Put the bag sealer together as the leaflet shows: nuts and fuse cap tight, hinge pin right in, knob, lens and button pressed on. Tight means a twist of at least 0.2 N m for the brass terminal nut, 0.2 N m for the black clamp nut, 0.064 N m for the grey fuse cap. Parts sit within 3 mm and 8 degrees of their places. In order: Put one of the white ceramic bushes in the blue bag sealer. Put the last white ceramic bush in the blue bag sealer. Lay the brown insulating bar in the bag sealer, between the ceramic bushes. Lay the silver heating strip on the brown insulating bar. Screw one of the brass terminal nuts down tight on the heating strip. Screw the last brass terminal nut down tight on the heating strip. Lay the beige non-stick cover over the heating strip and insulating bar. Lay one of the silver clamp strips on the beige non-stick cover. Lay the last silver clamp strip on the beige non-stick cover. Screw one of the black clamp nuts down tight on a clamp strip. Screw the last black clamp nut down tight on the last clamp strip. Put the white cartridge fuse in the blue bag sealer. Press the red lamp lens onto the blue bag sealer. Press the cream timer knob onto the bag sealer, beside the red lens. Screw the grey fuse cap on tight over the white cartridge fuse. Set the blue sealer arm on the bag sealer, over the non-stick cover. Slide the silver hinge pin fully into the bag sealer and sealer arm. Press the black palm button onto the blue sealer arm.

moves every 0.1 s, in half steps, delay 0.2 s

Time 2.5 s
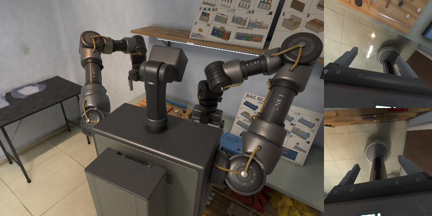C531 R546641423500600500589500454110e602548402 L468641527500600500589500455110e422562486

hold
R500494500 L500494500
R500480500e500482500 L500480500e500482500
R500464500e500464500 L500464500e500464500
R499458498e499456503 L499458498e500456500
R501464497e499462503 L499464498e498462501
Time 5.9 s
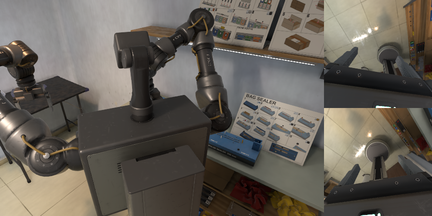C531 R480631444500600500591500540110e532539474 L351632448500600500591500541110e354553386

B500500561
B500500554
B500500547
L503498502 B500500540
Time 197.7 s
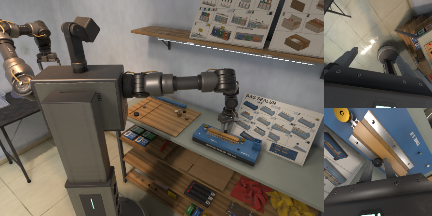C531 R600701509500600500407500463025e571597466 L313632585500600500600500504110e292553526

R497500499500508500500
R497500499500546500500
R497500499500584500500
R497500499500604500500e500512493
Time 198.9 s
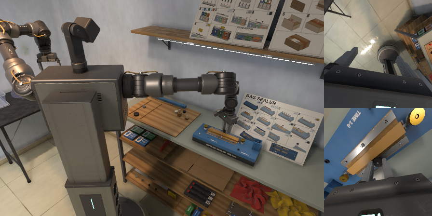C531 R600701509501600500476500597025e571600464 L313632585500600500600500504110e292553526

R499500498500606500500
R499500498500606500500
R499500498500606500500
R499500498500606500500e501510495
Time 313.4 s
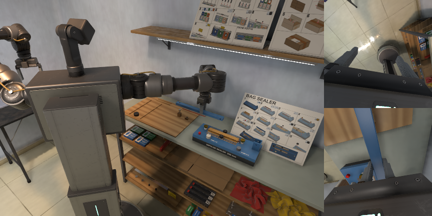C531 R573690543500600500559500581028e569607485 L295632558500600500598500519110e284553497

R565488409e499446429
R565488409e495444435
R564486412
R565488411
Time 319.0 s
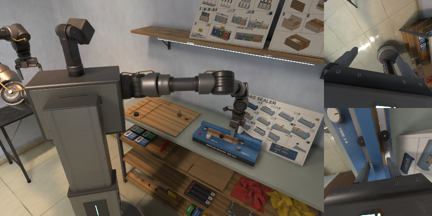C531 R608696494500600500559500581048e567595458 L295632557500600500598500519110e284553497

R495470504500498500500
R481464518500490500500
R464464534502480499500
R449474551503470497500
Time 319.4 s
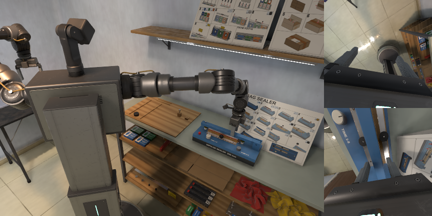C531 R606691496500600500557500582048e567593457 L295632557500600500598500519110e284553497

R439486562505466496500e499498498
R436492567507464495500
R439492568508462493500
R440492565509464490500
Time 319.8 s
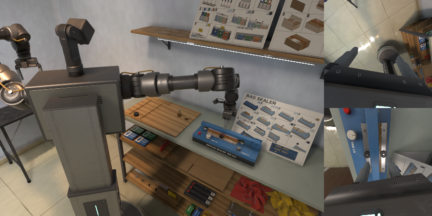C531 R592686510504600505532494595048e566591456 L295632558500600500598500519110e284553497

R440492565511464489500
R443492562512466487500
R444492564513466484481
R447492560512468482500e504514516
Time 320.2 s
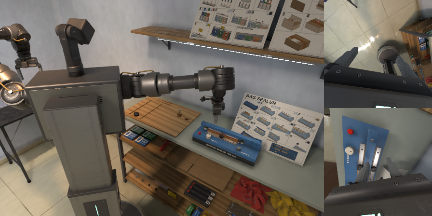C531 R581685522510599513508486599048e567591458 L295632558500600500598500519110e284553497

R449494560514470481500
R452502558515472479500
R453508556515472479500
R455514553514472477500
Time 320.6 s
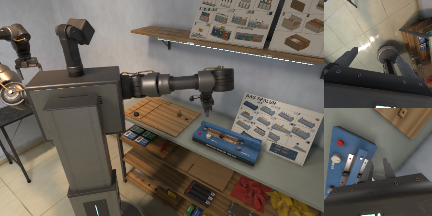C531 R570684535520595526483477596029e568593462 L295632557500600500598500519110e284553497

R456516552514474475500
R456516552515476472500
R457516550515478472500
R459514549515478472500
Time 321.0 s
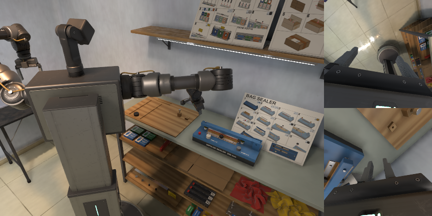C531 R561687547530586540460473588029e569597472 L295632557500600500598500519110e284553497

R459514549515480472500
R460514546516482470500
R462512545516482470500
R469508536513486473500
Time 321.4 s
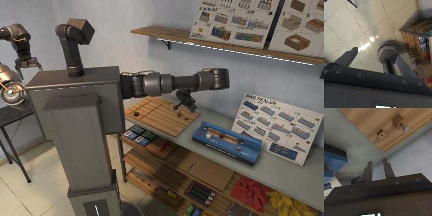C531 R552691557540574554442475577029e569603484 L295632557500600500598500519110e284553497

R476504527509490479500
R480502521507492484500
R488500513506496489500
hold
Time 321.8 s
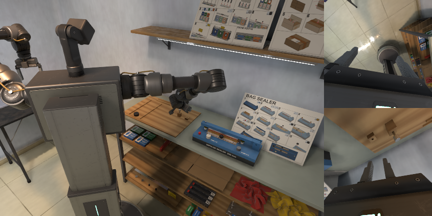C531 R546693563546563563432480570029e568608492 L295632558500600500598500519110e284553497

R500498504
hold
hold
hold
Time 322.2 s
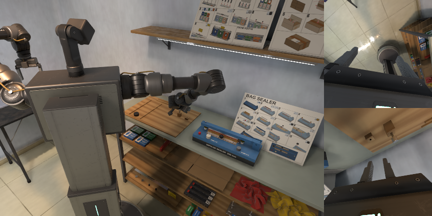C531 R546693564548561564431481570029e567609493 L295632558500600500598500519110e284553497

hold
hold
R495500504499494498500
R492502507501488497500
R486502514502478495500
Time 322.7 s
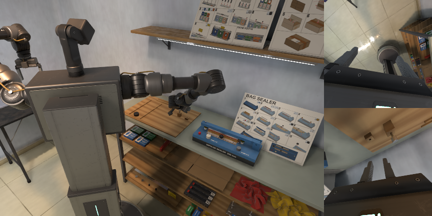C531 R546692565547561564430481569029e567610493 L295632558500600500598500519110e284553497

R483502522503470492500
R481502527504466490500
R481502527506464487500
R478502526507464486500
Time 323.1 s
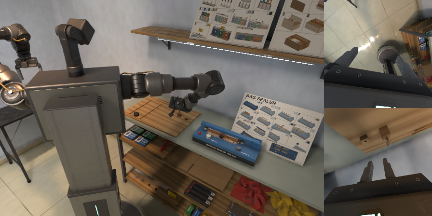C531 R542693569536557574417484553029e567612496 L295632558500600500598500519110e284553497

R477502524509466485500
R477504524510466483500
R477504524512468482500
R480504521512474487500
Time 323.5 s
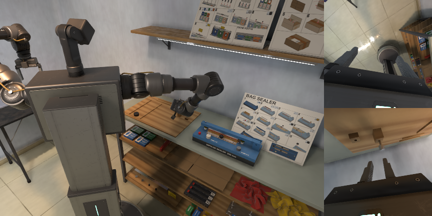C531 R537694574521549584405492529029e566615498 L295632557500600500598500519110e284553497

R485502517511478489500
R489504511507486491500
R493506505504492494500
hold
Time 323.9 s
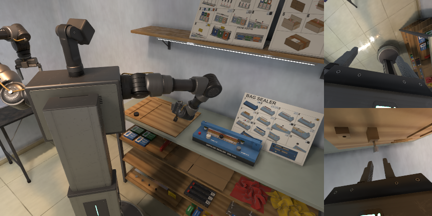C531 R534695578511542590401499513029e565619501 L295632558500600500598500519110e284553497

hold
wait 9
R502500499
hold
hold
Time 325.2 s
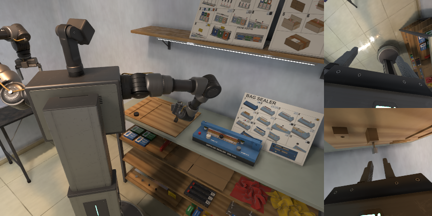C531 R534695578510541591401500511029e564620501 L295632558500600500598500519110e284553497

hold
R500508500
R499518498
R499526498e491516521
R502528499
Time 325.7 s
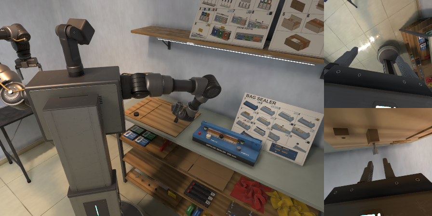C531 R534697578510541591401500511029e564621502 L295632557500600500598500519110e284553497

R501524502
R501518497
R499508498
hold
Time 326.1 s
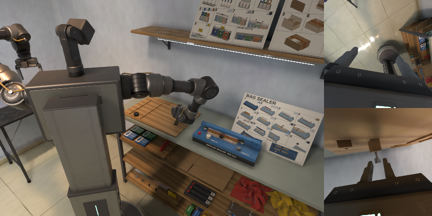C531 R534702578510541591401500511029e562624505 L295632558500600500598500519110e284553497

hold
R500500500500500500480
hold
hold
hold
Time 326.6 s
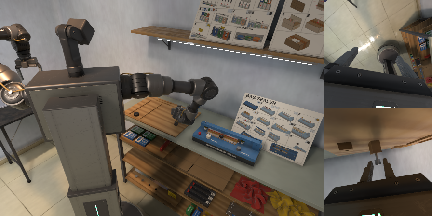C531 R534702578510541591401500511015e562624506 L295632558500600500598500519110e284553497

hold
R500498500500500500494
hold
hold
R500500500
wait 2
R500486500
R500472500
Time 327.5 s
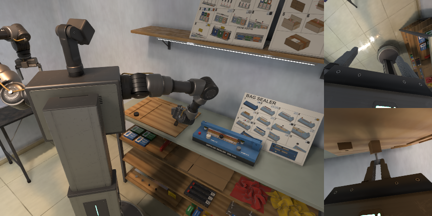C531 R534702578510541591401500511015e562624506 L295632558500600500598500519110e284553497

R500460500
R501458497500500500500
R506462493498502505500
R513470488496506512500
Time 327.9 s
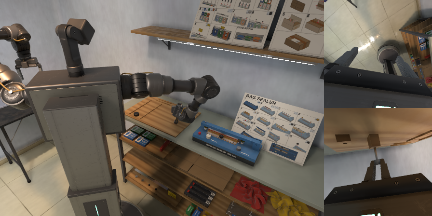C531 R534695578510541591401500511015e564619501 L295632558500600500598500519110e284553497

R523480478496510521500
R532490468492514529500
R537496463491516532500
R537496463491518532500
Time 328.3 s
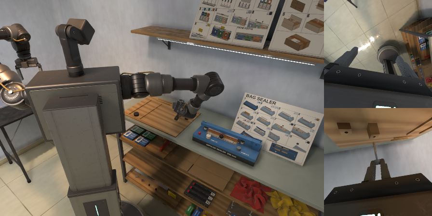C531 R538691574511545589402489517015e567611492 L295632558500600500598500519110e284553497

R536496462491520532500
R536496462489520532500
R536496462491520532500
R536496462491522532500
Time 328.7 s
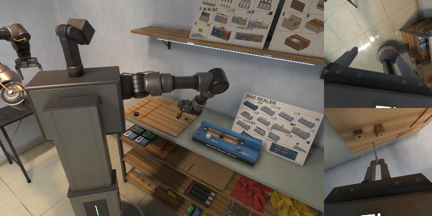C531 R546690566511553584411468532015e569602482 L295632558500600500598500519110e284553497

R536496462491522532500
R536496462492522529500
R536496460492524529500
R536496460492524529500
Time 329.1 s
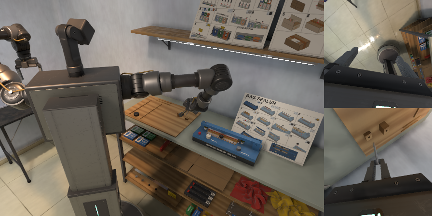C531 R554689558511561579427451548015e568594473 L295632557500600500598500519110e284553497

R536494460492526529500
R536496460494526528500
R536496460494526528500
R534494461493526526500
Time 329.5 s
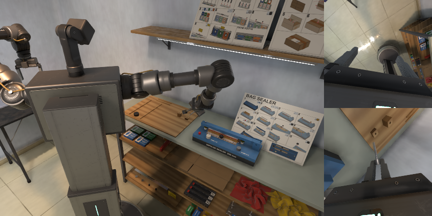C531 R562688548511568573452440564015e567587467 L295632558500600500598500519110e284553497

R536494460493526526500
R535496458493528526500
R533496459493528526500
R533494459495528524500
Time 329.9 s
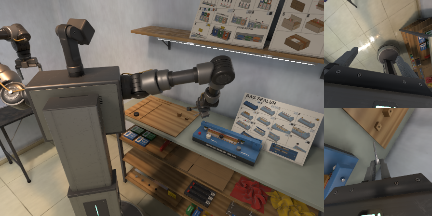C531 R570687540511573567479436574015e565581462 L295632558500600500598500519110e284553497

R535494458495530524500
R532494457495530524500
R532496457496530523500e491488473
R532496457496530523500
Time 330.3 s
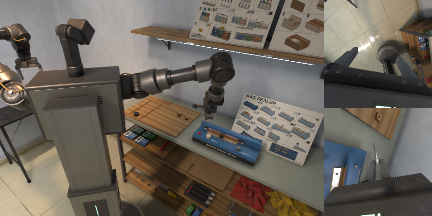C531 R577686531511578562507437578015e563577458 L295632558500600500598500519110e284553497

R532498457496530523500
R532500457496530523500
R530500458496532523500
R530500456497532520500
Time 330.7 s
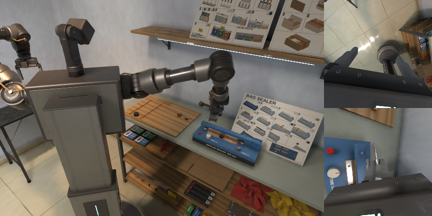C531 R584686521511581557535443574015e561575453 L295632557500600500598500519110e284553497

R530502456497532520500
R530502456497532520500
R531500455497532520500
R530500456497532520500
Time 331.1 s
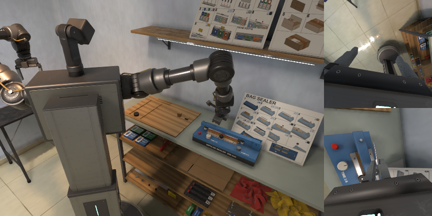C531 R589686513511584553558451565015e560574449 L295632558500600500598500519110e284553497

R530502456497532520500
R530500456499532518500
R529500454499534518500
R529502454499534520500
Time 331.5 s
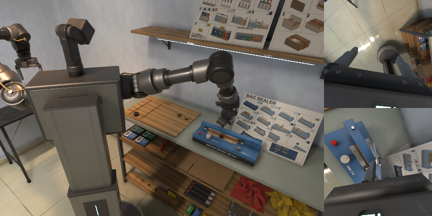C531 R597686502511586549580463547015e559574445 L295632558500600500598500519110e284553497

R529504454501534519500
R529504454500534517500
R526504453500534517500
R526504453500534517500
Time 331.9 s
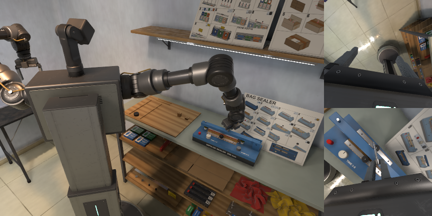C531 R602687493511588547593474527015e558576440 L295632558500600500598500519110e284553497

R526504453500534517500
R526504453500534517500
R526504453500534517500
R526506453500534517500
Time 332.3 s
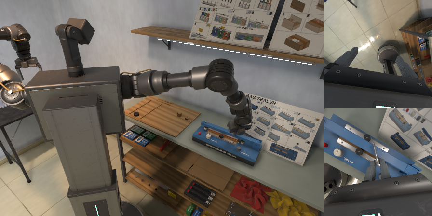C531 R608688483511589544599486502015e557580436 L295632557500600500598500519110e284553497

R524508453502534516500
R524506453502536516500
R524506452502534516500
R524506452502534516500
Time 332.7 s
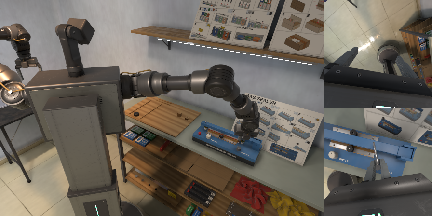C531 R613689473511590543597499476015e556584432 L295632558500600500598500519110e284553497

R524508452504534516500
R524510453504534516500
R519516462503528512500
R514524471499522509500
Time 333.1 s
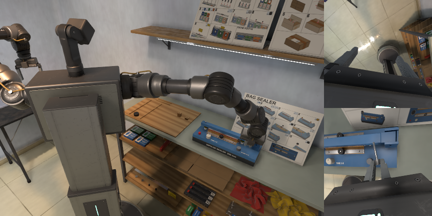C531 R619691462511590542586513450015e556591428 L295632557500600500598500519110e284553497

R508528484500512506500
R505524496
R500514500
hold
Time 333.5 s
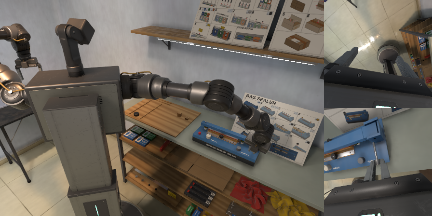C531 R621696458510590542579518442015e557597428 L295632557500600500598500519110e284553497

hold
hold
hold
hold
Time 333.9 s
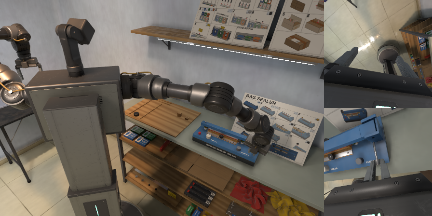C531 R621697458511590542579518442015e557597428 L295632557500600500598500519110e284553497

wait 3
R505498502
R511498506
hold
R503500503
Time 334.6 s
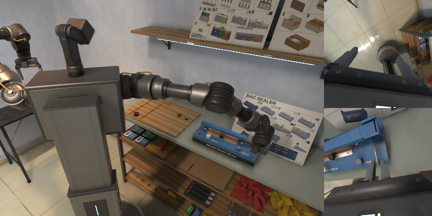C531 R622697458511590542579518442015e557598429 L295632557500600500598500519110e284553497

R501500504
R502500506
R505500507
R505500507
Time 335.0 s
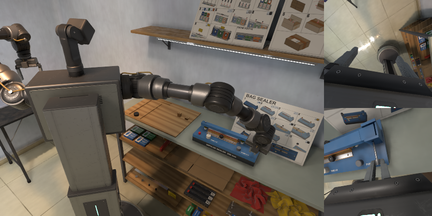C531 R623697459511590542579518442015e558598430 L295632557500600500598500519110e284553497

hold
hold
R504500505
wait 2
R501500502
R499500498
R497498497
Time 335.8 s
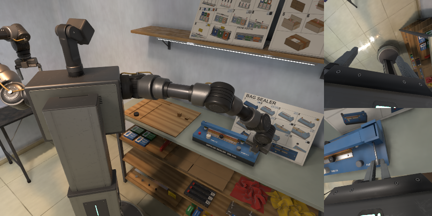C531 R623697459510590542579518442015e558598430 L295632557500600500598500519110e284553497

R497496499
R503496503
R505498507
R505500507
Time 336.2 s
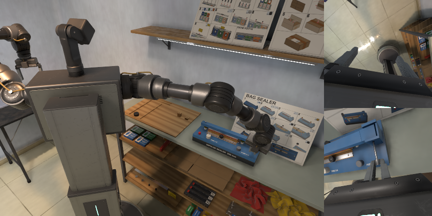C531 R623696459511590542579518442015e558598430 L295632557500600500598500519110e284553497

hold
R500500500
hold
hold
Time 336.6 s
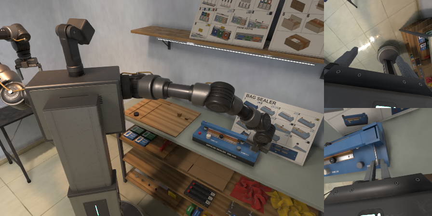C531 R624696460511590542579518442015e558598431 L295632558500600500598500519110e284553497

hold
R505500507
R510500515
R514500518
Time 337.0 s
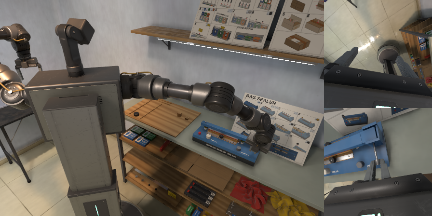C531 R624696460511590542579518442015e558598431 L295632557500600500598500519110e284553497

R516498524
R521500530
R523504536 L503500503
R523506536
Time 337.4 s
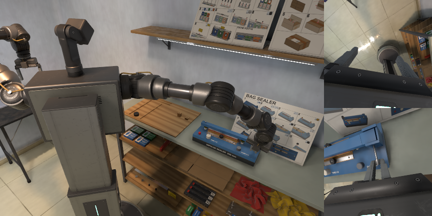C531 R625696461510591541579518442015e560599434 L294632557500600500598500519110e284553497

R521504535
R515502526
R511500521
R512500519 L502500504
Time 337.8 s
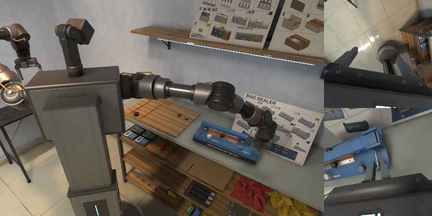C531 R628696466510591541579518441015e561601437 L295632557500600500598500519110e284553497

R513502521
hold
hold
hold
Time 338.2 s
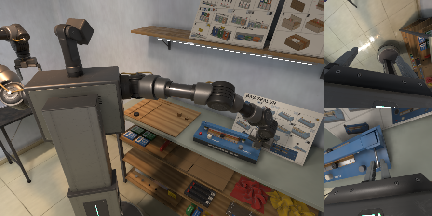C531 R629696467510591541579518441015e562601438 L294632557500600500598500519110e284553497

hold
R500502504
R491502493
R484502483
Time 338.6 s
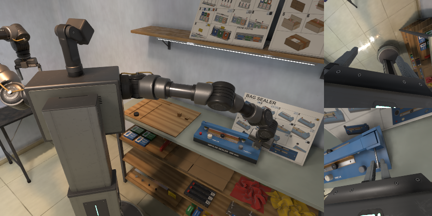C531 R629696467510590541579518442015e562601438 L294632557500600500598500519110e284553497

R477500475
R476498473
R480498471 L500500500
R482500471
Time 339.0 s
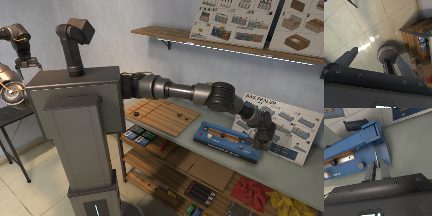C531 R625696463511590542579518442015e559599433 L295632557500600500598500519110e284553497

R484502476
R490500485 L500500500
R494498496 L497500497
hold
